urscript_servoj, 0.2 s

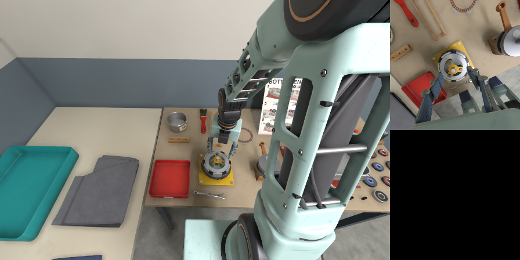R joints -3 17 4 133 -3 29 24, 369 39 161, 0 0 -100, -25 -97 0, 70. Torso joints 402. Base. Camera -4 137 753, 63 1 -77, 2 -100 0
servoj([-0.0472, 0.3038, 0.0765, 2.3294, -0.0535, 0.5057, 0.4244])
rq_move(125)
set_torso([0.402])
set_base([0.000, 0.000, 0.0000])

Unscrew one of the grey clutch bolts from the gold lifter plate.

servoj([-0.0257, 0.3708, 0.1053, 2.2789, -0.0861, 0.4909, 0.3088])
rq_move(199)
set_base([0.000, 0.000, -0.0004])
